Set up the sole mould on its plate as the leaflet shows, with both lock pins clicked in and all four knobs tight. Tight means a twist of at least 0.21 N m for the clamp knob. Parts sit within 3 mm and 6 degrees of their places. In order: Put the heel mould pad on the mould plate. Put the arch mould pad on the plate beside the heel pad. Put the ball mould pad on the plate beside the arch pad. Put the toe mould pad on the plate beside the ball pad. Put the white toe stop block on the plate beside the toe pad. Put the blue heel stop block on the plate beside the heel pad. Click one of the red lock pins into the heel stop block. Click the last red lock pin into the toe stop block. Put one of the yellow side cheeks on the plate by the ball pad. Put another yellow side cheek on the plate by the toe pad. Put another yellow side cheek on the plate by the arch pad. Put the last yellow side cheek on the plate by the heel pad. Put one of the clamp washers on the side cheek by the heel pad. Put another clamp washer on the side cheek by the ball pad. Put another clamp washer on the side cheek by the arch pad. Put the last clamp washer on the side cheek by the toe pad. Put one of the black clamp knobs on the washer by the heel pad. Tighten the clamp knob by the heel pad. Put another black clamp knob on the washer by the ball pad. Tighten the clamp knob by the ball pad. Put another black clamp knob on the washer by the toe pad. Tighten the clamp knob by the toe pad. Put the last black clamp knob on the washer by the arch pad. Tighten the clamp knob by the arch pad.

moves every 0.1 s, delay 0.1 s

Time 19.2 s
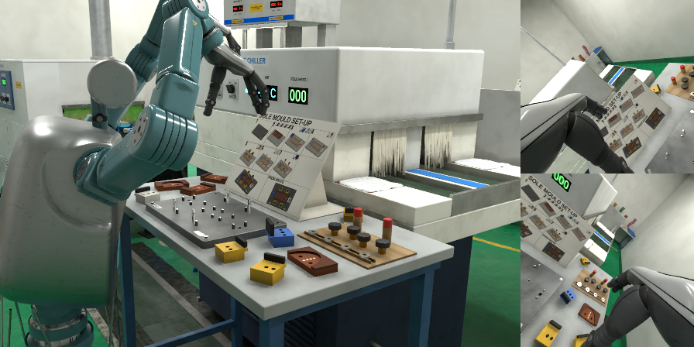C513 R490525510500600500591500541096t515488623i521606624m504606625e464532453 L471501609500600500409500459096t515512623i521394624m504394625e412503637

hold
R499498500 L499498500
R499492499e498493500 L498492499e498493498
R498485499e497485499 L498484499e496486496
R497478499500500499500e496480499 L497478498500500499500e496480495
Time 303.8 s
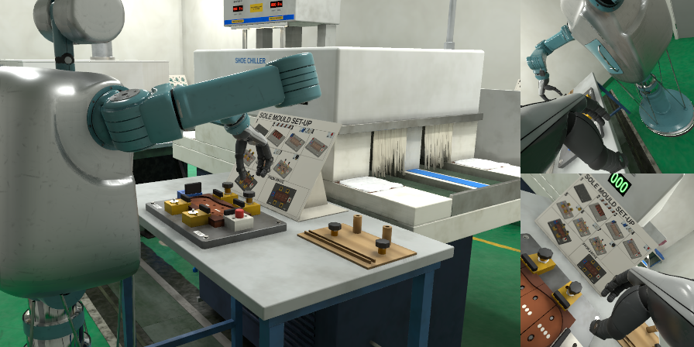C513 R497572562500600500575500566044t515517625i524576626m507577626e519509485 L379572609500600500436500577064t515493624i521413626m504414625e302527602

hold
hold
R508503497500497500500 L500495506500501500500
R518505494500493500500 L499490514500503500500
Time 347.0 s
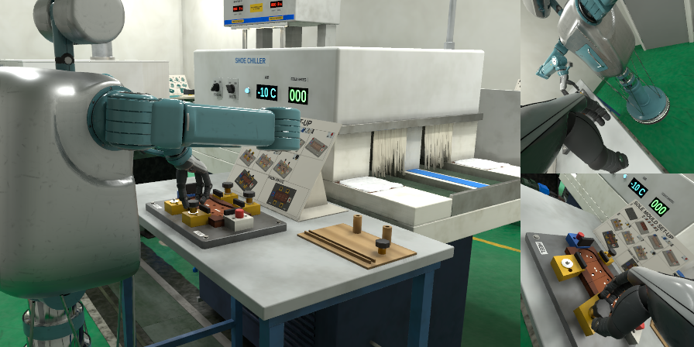C513 R460589556500600500557500582038t515520624i524573625m506573625e513536507 L376572645500600500459500591064t515493624i521413626m504414625e324530617

R500501500499472500500e515489471
R501500500500452500500
R502499499500445500500
R501500499500446500500e512477459
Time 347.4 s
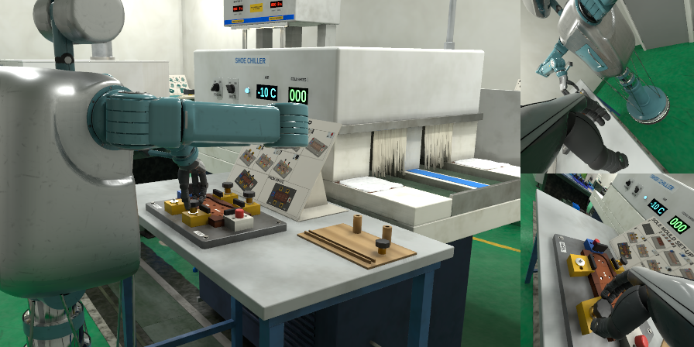C513 R460589556501600499514501599039t515519624i524574625m507574625e520531491 L376572644500600500459500591064t515493624i521413626m504414625e324530617

R500500501500453501500
R501499502500459501500e501475490
R501499501500463501500
R501499501501464501500
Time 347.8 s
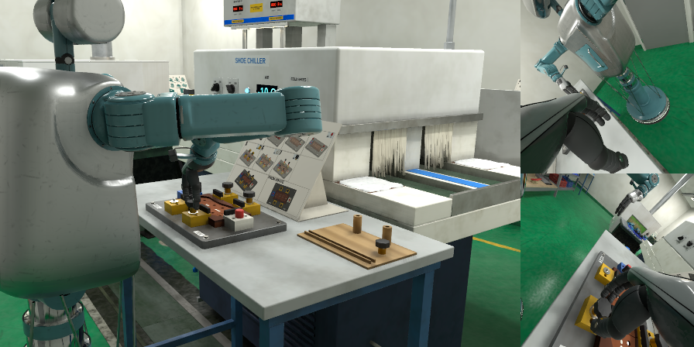C513 R460589556501600499449501586039t515519624i524574625m507574625e521520486 L376572644500600500459500591064t515493624i521413626m504414625e324530617

R500500501500465501500
R500500502500465500500e498504513
R500500501500461500500
R499499500500454500500
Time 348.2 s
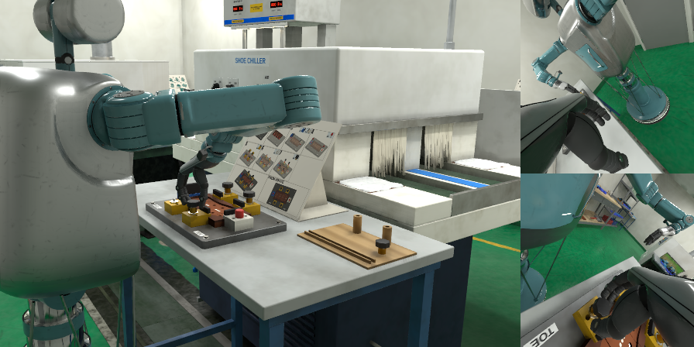C513 R460589556501600500414501550039t515519624i524574625m507574625e520522491 L376572644500600500459500591064t515493624i521413626m504414625e324530617

R499499500500449501500e490517533
R499500500500445501500
R499501500500443500500e479508547
R499501500500441499500
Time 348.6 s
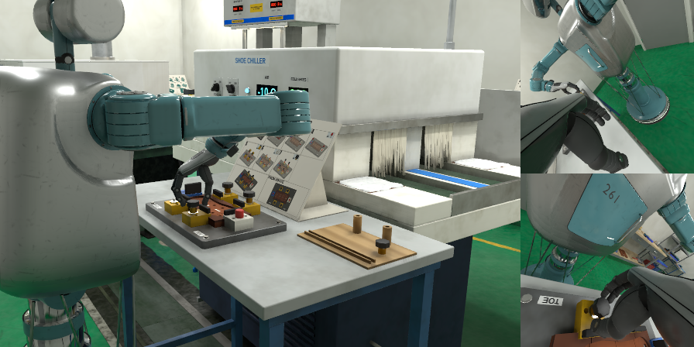C513 R460589556499600500403500477039t515519624i524574625m507574625e514528506 L376572644500600500459500591064t515493624i521413626m504414625e324530617

R499500501500441499500e472500545
R499500500500441499500
R500500500500441499500t500504500i500496500m500496500e471495535
R500501500500441498500t500506500i500495500m500495500
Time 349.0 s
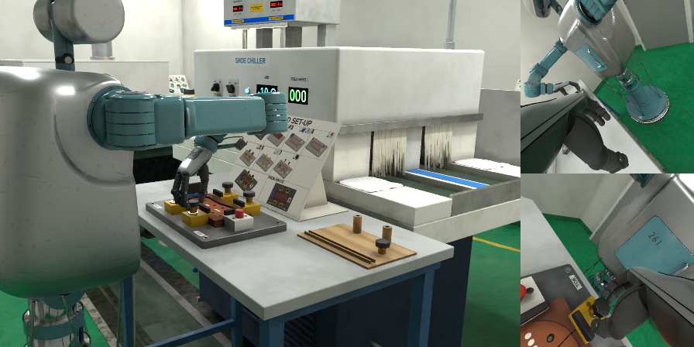C513 R459589556498600500453500412039t515519624i524574625m507574625e502528523 L376572645500600500459500591064t515493624i521413626m504414625e324530617

R500501500500447498500i500495500m500495500e478492522
R500500500500466499500t500504500i500495500m500495500
R501500500500486499500t500504500i500499500m500495500
R501500500501499499500
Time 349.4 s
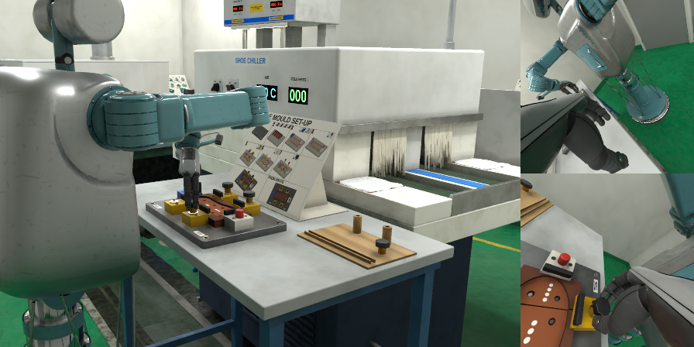C513 R459589556499600499513500401028t515525624i524569626m507568625e496526529 L376572644500600500459500591064t515493624i521413626m504414625e324530617

R501500500501510499500t500500499i499498500m500499500
R501500501500529499500t501507498i499494499m500496498
R501501501500546500500t502514496i499491498m499493497e517505483
R501501501500553500500t502517496i499490497m499490496
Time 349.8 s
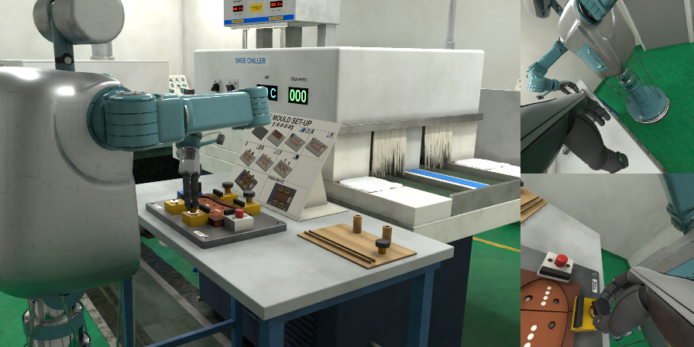C513 R459589556500600500486500401025t515527624i524568626m507567625e500528525 L376572644500600500459500591064t515493624i521413626m504414625e324530617

R501500501500554500500t502517495i499490497e525502471
R501500500500554500500
R501500500501554501500e527500461
R501500500501554501500
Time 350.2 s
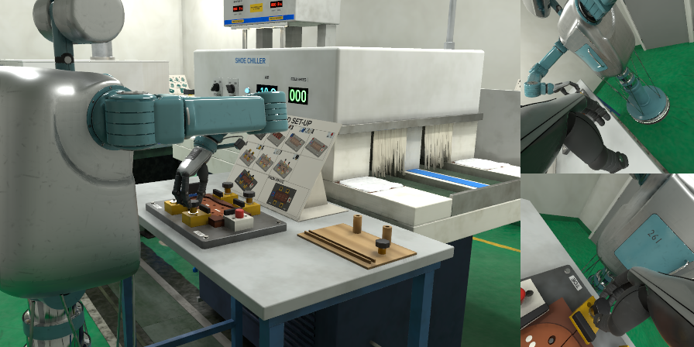C513 R460589556501600500421501439023t515528623i525567625m506566625e511528512 L376572645500600500459500591064t515493624i521413626m504414625e324530617

R501500500500554500500e522495457
R501500500500554500500
R501500500500553501500e514486460
R501500500501548501500
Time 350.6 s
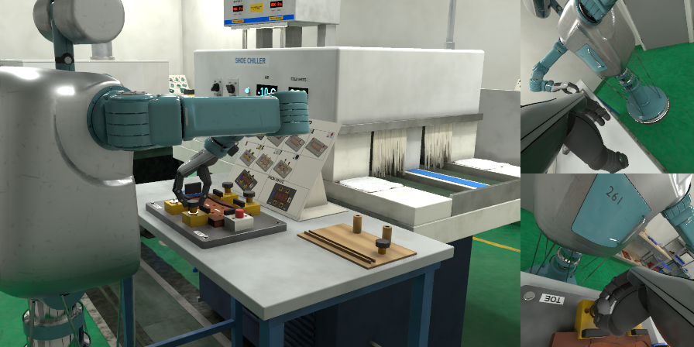C513 R460589556501600500401501513023t515528623i525567625m506566625e519525494 L376572644500600500459500591064t515493624i521413626m504414625e324530617

R501500500501543500500e503471479
R500500500501531500500
R500500501501515501500t502514496i498491498m500492497
Rt503513497i498493498m500493497
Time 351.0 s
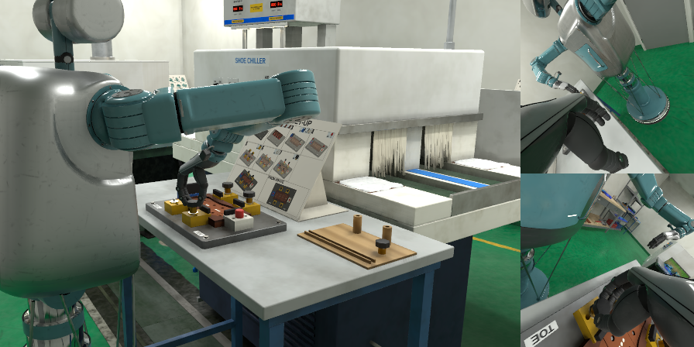C513 R460589556501600500421501561023t514528623i525567625m506566625e520516489 L376572644500600500459500591064t515493624i521413626m504414625e324530617

R500500501500501500500t504515496i498492498m500492497
Rt505517496i498491498
hold
hold
